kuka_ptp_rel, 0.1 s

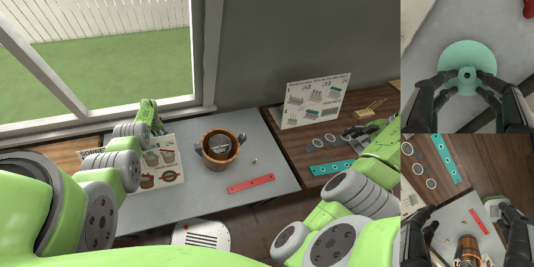R joints 40 6 86 23 113 156 -101, 447 -504 357, 0 0 -100, -100 10 0, 118, tips 18 -67 147, 18 67 147, -18 67 147, -18 -66 147. L joints 16 44 4 20 157 80 24, 596 344 26, -1 0 -100, 46 89 0, 32, tips 19 23 147, 18 -25 147, -18 -25 147, -18 25 146. Torso joints 848. Base. Head 9 57. Camera 104 10 880, 53 8 -84, 15 -99 0

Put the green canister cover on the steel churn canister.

R: PTP_REL {A1 -0.05, A2 0.05, A3 -0.05, A4 -0.01, A5 -0.02, A6 0.00, A7 0.04}
R: GRIP(118.0)
L: PTP_REL {A1 0.01, A2 0.40, A3 -0.42, A4 -0.19, A5 0.09, A6 -0.24, A7 0.08}
L: GRIP(12.9)
L: SET_thumb({thumb_x 0.0, thumb_y 1.1, thumb_z -0.9})
L: SET_index({index_x 0.0, index_y -0.8, index_z -0.9})
